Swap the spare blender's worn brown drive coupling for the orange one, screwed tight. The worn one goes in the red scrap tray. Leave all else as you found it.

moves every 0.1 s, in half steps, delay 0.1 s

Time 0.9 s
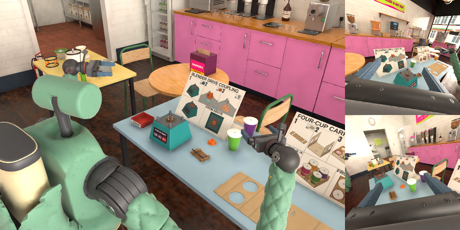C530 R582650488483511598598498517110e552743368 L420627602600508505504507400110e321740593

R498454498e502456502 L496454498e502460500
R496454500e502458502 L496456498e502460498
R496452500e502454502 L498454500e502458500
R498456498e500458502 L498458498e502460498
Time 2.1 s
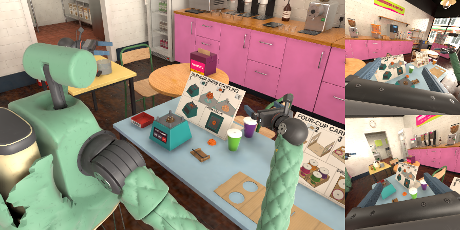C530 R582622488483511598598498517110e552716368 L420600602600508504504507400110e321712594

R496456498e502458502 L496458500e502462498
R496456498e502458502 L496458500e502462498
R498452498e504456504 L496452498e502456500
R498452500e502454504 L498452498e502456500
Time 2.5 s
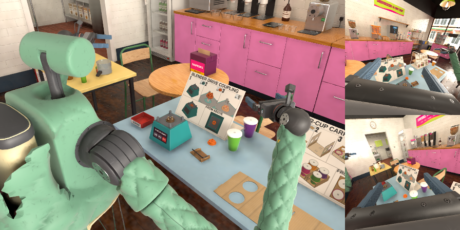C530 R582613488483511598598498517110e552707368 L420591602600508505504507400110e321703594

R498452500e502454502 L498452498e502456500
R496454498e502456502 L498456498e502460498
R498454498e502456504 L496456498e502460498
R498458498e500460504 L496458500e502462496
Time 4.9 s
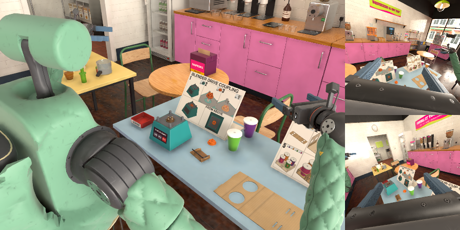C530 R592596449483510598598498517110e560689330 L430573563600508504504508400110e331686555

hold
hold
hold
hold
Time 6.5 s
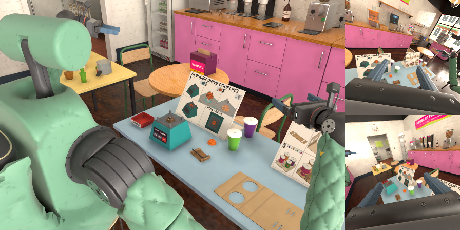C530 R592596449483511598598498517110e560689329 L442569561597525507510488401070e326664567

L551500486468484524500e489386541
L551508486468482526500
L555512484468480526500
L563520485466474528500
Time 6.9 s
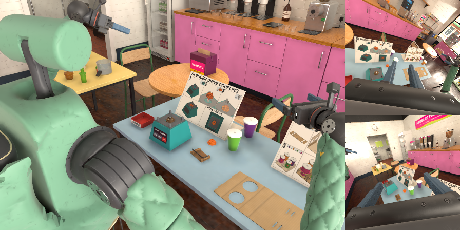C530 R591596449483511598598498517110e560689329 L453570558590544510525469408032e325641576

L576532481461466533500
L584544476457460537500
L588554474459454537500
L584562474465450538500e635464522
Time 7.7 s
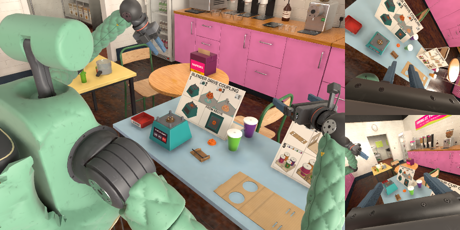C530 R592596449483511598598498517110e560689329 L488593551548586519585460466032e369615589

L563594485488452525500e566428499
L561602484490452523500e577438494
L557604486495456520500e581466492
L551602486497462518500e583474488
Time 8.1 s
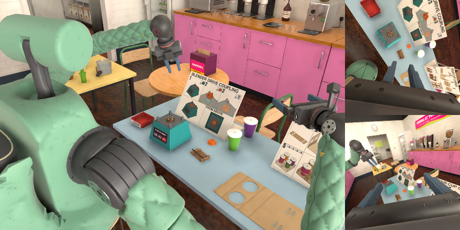C530 R592596449483511598598498517110e560689329 L502614547522595523597477502032e383597589

L547608485499464516500e585488486
L541606487501466514500e583518486
L539608489501470514500e581540486
L535610490501474512500
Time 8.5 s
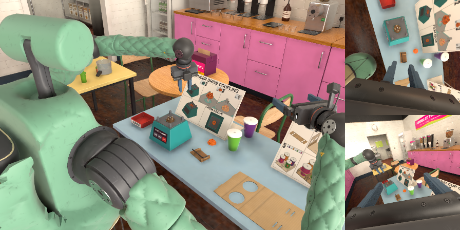C530 R592596449483511598598498517110e560689329 L513636545503597525595490529032e399594587

L533608490503478510500
L529604492503480508500
L525602492504482506500
L521598493504484506500
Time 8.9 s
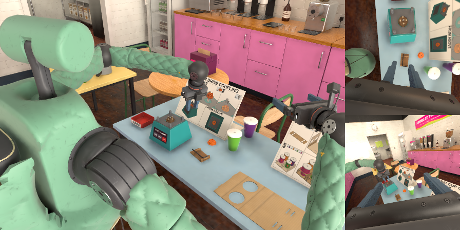C530 R592596449483511598598498517110e561689329 L521660543490596526589497545032e412605584

L519590493504488504500
L514590495504492504500
L512580495502496500500
L510578497500498500500e527542484
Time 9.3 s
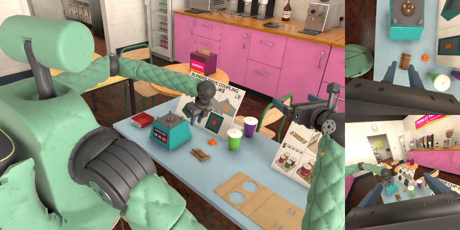C530 R592596449483511598598498517110e561689329 L525680542483595527585500553032e421615581

L508572497500498500500e525540484
L508570497e525538484
L508574497
L510572497500498500500
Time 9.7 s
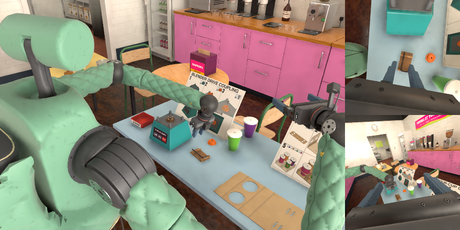C530 R592596449483511598598498517110e560689329 L528697541482595527584500555032e424623578

L508566497
L504552498
L502534498
L500518498502500498500
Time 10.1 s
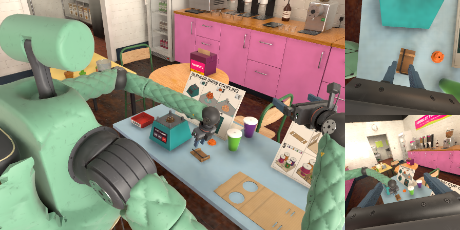C530 R592596449483511598598498517110e560689329 L530711541481595527583501556032e427631576

hold
L498500500500500500500
hold
hold
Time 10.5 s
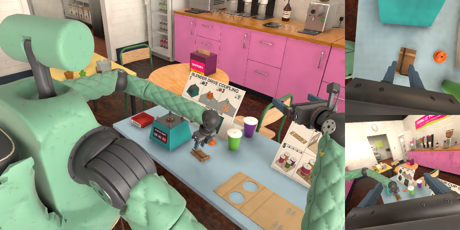C530 R592596449483511598598498517110e560689329 L531714540482594527583500556032e428632575

hold
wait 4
L496496498
L494494498
hold
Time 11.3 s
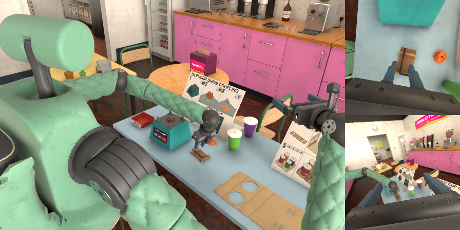C530 R592596449483511598598498517110e560689329 L530714540482594527583500556032e428632575

hold
hold
L496508504
L493520508
L491536511
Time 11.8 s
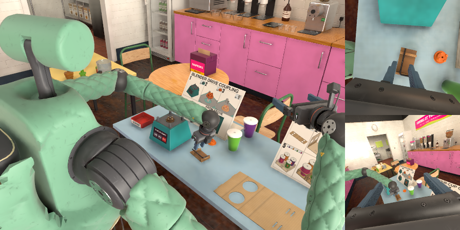C530 R592596449483511598598498517110e560689329 L530715541482594527583500556032e427633575

L489548515
L489546515
L491536513
L493522508500502498500
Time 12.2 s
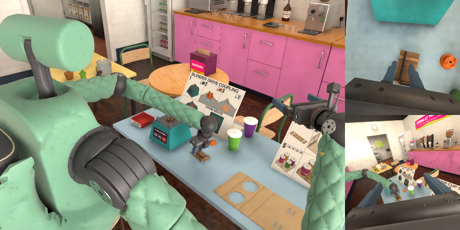C530 R592596449483511598598498517110e560689329 L528724544481594527583500556032e425637575

L494512504
hold
L498498500
L498498500500500500468
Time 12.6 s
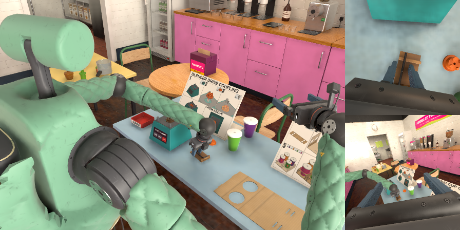C530 R592596449483511598598498517110e560689329 L528727544482595527584500555032e425639575

hold
hold
hold
hold
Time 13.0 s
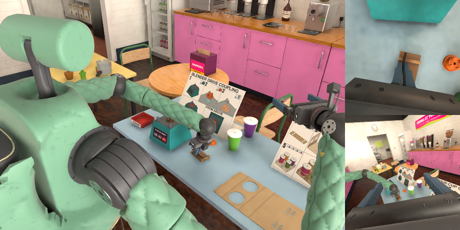C530 R592596449483511598598498517110e560689329 L528727544482595527584500555005e425639575

hold
L498490500
R496498502 L498482500
R489500507498500500500 L498464500498504500500e506480502
R481502519498500500460 L496444498496512500500
R472504532494500500460 L496420496494524500500
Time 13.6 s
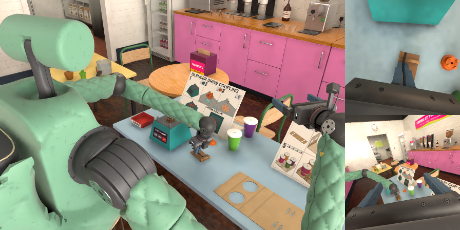C530 R591597450483511598598499517110e560689329 L528724544482595527584500554005e424637575

R463510543492498501460 L494406496490536499500
R456512551488498503460 L496398494486552497500
R454514555486500503460 L496406494484562497500
R456516553484500503463 L497416492486572495500e471450518
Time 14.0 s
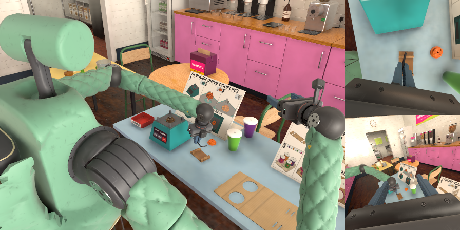C530 R585599458482516597598501518067e564685330 L527706544490596524595502531005e419626580

R460516547484498503500 L497430492488574493500
R463516545482498503500 L497440492491576491500
R463514543482498503500 L497446492493578489500
R463512541482500503500 L497452492497578488500
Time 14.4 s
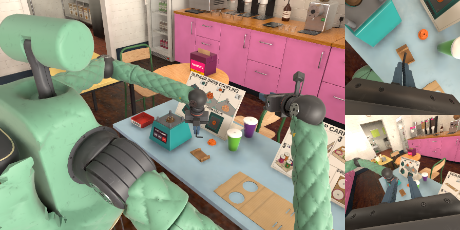C530 R577603469481528594598505519030e570677330 L527691542506598517598498478005e410617584

R463512541482500503500 L497456490501578486500e461484511
R463512539482498503500 L497458490505578486500e461482511
R465512538482498503500 L497464492507576484500e463484509
R467514538482500503500 L497468492509576483500
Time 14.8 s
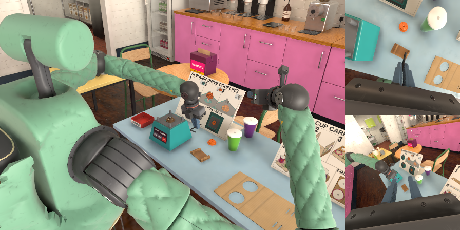C530 R570607478479540590598510518030e577668335 L527682540522597510570491429005e401612587

R467512536482500503500 L497468492513576481500
R467512536484498503500 L497468492516574479500
R467512536484500501500 L495470492520572477500e464494505
R467512538482500503500 L495474492522572476500
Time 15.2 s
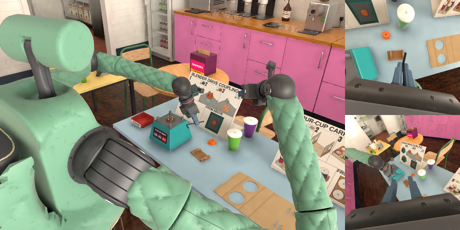C530 R563610486478550584598514517030e583663345 L527676538538592502521493403005e391610588

R467510536482500503500 L495474492524570476500
R467512536482500503500 L495474492528570474500
R467512536482500503500 L495476490530566472500e470496502
R467512536482500503500 L495478490532564470500
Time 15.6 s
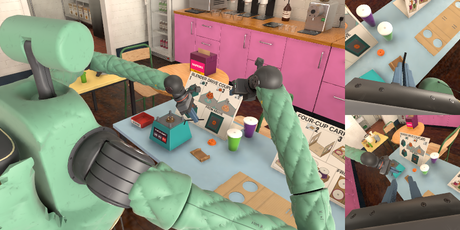C530 R557613494477561576597518515030e587661357 L527671537553585494470512405005e382609589

R467512536482500501500 L495476492536564469500
R465512538484500501500 L493478491538560469500
R465512538484500503500 L493476491541558467500e472496500
R465512538482500503500 L493476489543556465500e474488500
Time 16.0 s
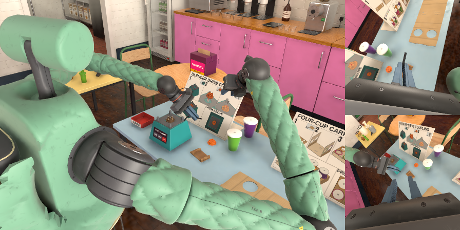C530 R551617502476570568597521513030e589658371 L526666535566574488438544435005e374608590

R463512539482500503500 L493474489547554463500e474490500
R463514541482500503500 L493478489547550463500e478492500
R463514545482500503500 L493476489549548463500
R458512549482500501500 L491472487551546462500
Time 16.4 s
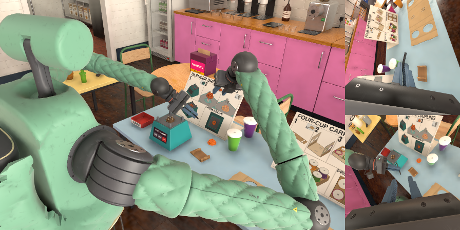C530 R544620510475577558596525510030e590656386 L525662533577561482437575480005e367606590

R456514551484500501500 L491470487551542462500
R454514553486500501500 L489468489547534465500
R452514555488502501500e478502587 L489466487540528469500e488488499
R458512549490502501500 L489468487528518478500
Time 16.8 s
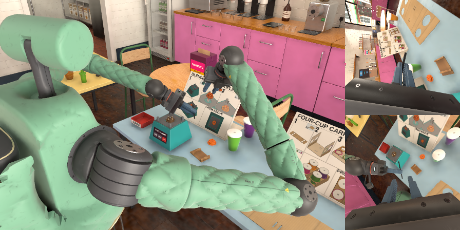C530 R535624521474584548596527507030e588654403 L523656531586546477460588527005e361605589

R463510543 L491470489517512487500
R476508530498500500500 L495480490509506493500
R485502517 L499486492504502496500
R494498506
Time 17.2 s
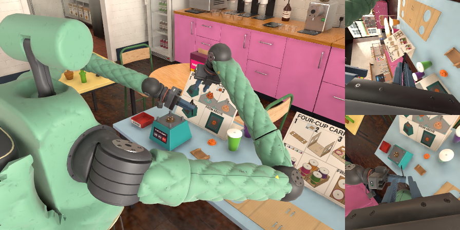C530 R527627531474586544596527504030e584654415 L522651530588540474473586543005e358603589

R498496500
hold
hold
hold
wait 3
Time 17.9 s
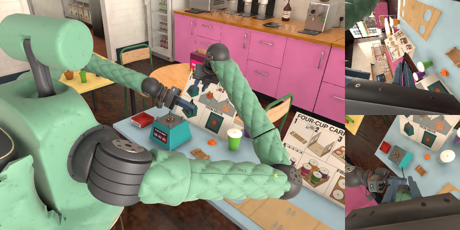C530 R526627532474586544596527505030e584654417 L522650530588540475474586543005e358603589

hold
R500494494 L503498492
R501494492
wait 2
L500496496
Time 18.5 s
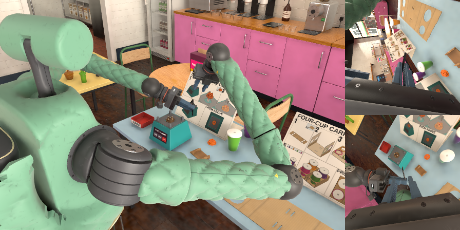C530 R526626532474586544596527505030e584654416 L522650529588540475474586543005e359604589

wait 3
R498506502
R493518508
R489538517
R484554527498498500500
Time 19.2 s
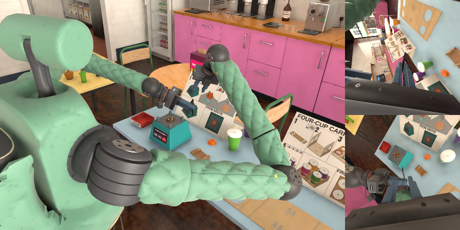C530 R526628533474586544596527505030e583655417 L522650529588540475474586543005e359604589

R482562531
R482560529
R484546521
R489532515
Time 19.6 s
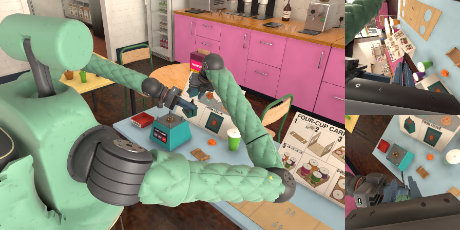C530 R522641539473586543596527505030e580660419 L522650529588540475474586543005e359604589

R493516508
R496510502
hold
hold
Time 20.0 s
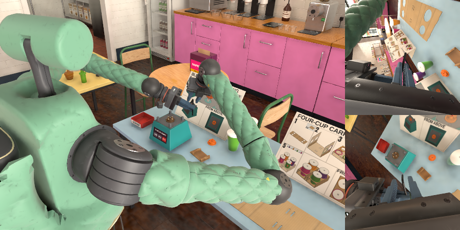C530 R520646542473586543596527505030e579663419 L522650529588540475474586543005e359604589

R502496498500500498470
hold
hold
hold
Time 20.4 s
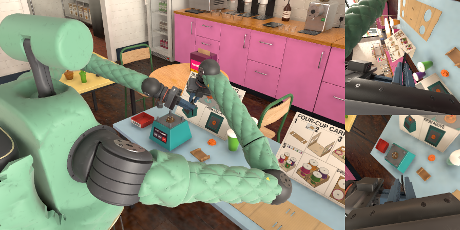C530 R521646542474587543596526505005e579663420 L522650529588540475474586543005e359604589

hold
hold
L500498496502500500523
hold
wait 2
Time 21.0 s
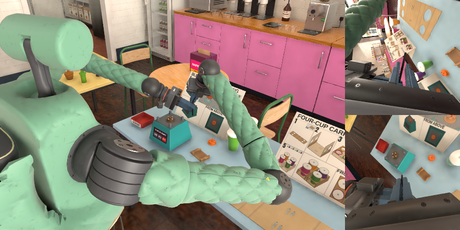C530 R521646542474587543596526505004e579663419 L522650529588540475474586544025e359604589

hold
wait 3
L492494497
L484492501
R496498500500502502500 L467486508500500502500
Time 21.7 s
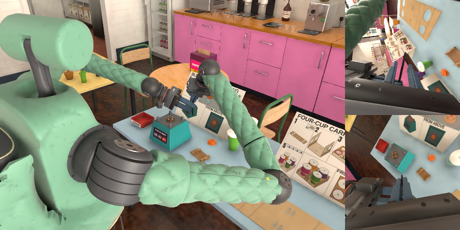C530 R521646542474587543596526505004e579663420 L521650529588540475474586544028e358603589

R492500505498504502500 L449482516500498504496
R485506517494512504500e482510531 L426482529499496510500e435440487
R478510530487522507500 L409486540499494518500e417444480
R469514542481536511500 L398490549498488526500e404460475
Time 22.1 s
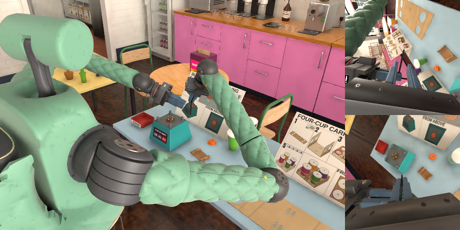C530 R518648545474587541596529498004e577664422 L509647535587544477469585543024e346596587

R464514552475550512500 L388494554497484536500e404464469
R460512553469560514500e464480586 L386496558499480544500e412464466
R464510554467566512500e476454582 L386496556499476546500e424470468
R466510552467572512500e487432575 L388498556501470548500e434478469
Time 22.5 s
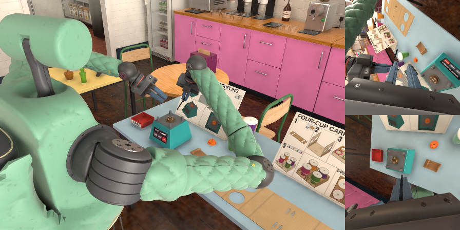C530 R511651556480593532585533458004e570663437 L485646547575564486444574536024e325588580

R464512550469574510500e491420572 L388496556503468548500e444484472
R467512546471574506500e483428571 L390494556507468547500e452488474
R469518546474574504500e477430571 L388494558509466545500e458492477
R467526546474576502500e469436570 L383492560511464543500e460496477
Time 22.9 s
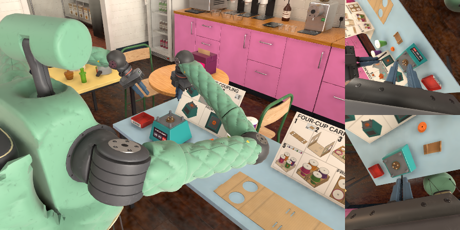C530 R504654567488597519549522415004e568648451 L462646559553585502417551521024e310585573

R469532546476576500500e463442569 L381490562513462541500e462502477
R471544540480570497500e453478563 L383492560513466537500e463510479
R473556538482566495500e449484561 L383488560513468535500e460514475
R476564532486552495500e456488549 L394488554514474527500
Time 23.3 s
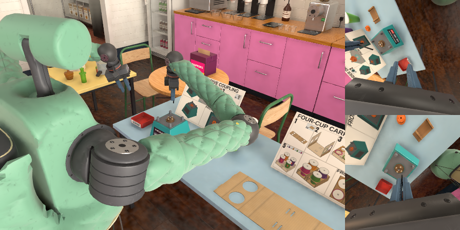C530 R497663577496600506498506400004e561637465 L437645572526595519403526502024e299587566

R482568527490540495500e459500541 L402488549513478521500
R487564517494526498500 L421490538509486515500
R489556511498514498500 L440490530505492508500
R493538508500506500500 L461492519
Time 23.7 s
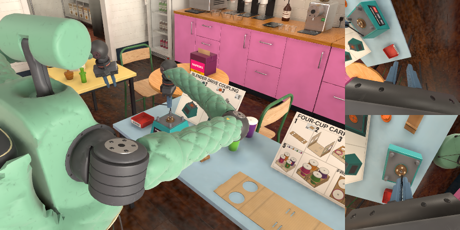C530 R493678582500600500473499404004e554637471 L419643581511596528401514491024e288593559

R496522504500502500500 L477494510502498502500
L490496503
hold
R500498496
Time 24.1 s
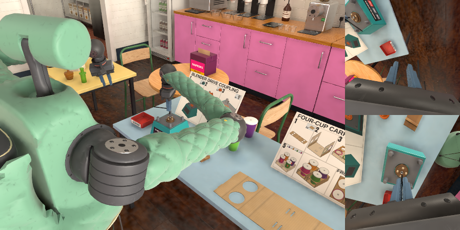C530 R493682583500600499471499404004e552640472 L414643584509595528401513489024e284596556

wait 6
L500496498
hold
hold
hold
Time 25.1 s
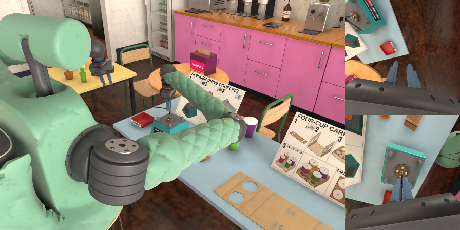C530 R492682583500600499471499404004e552640472 L414643584509595528401513489024e284596556

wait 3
R500502498
R500508498
R502516496502498500500
R502518496502496500500
R502516496
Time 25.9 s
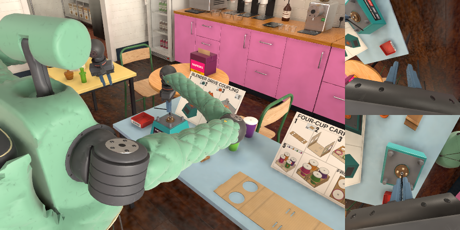C530 R493685583500600500472500404004e552641472 L414643584509595528401513489024e284596556

R500508498
R498504498
R498502498
R498502498
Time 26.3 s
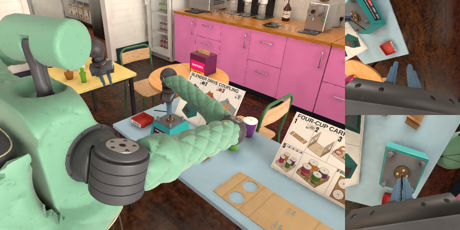C530 R493688583500600500473500404004e552642471 L414643584509595529401513489024e284596556

R500502498
R500504498
R500502496
hold
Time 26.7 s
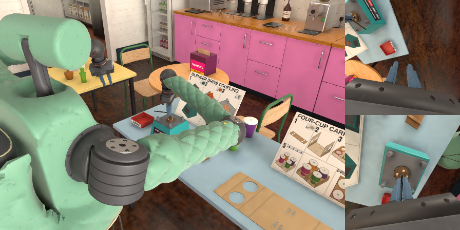C530 R493689584500600500473500404004e552643471 L414643584509595529401513489024e284596556

hold
R500500496500476500500
R500500496500448500500
R500500494500420500500
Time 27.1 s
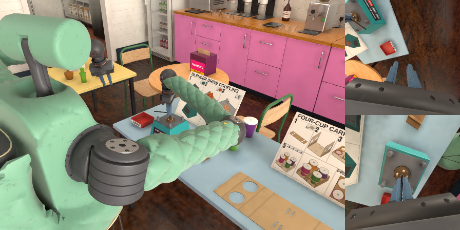C530 R493689583500600500479500402004e552642471 L414643584509595529401513489024e284596556

R501498492500400500500
R501498492500388498500
R503498492500386498500
R504498494500388500500
